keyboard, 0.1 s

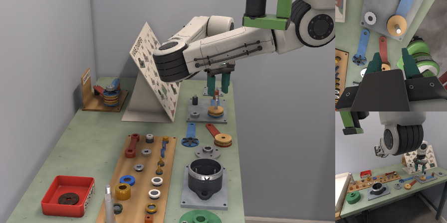R 175 611 1430, 0 100 1, 88 0 47, 47. Base. Camera 1603, 0 44 90, 100 0 0

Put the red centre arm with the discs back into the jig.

> a1 f7 s23 e3 l1 x3
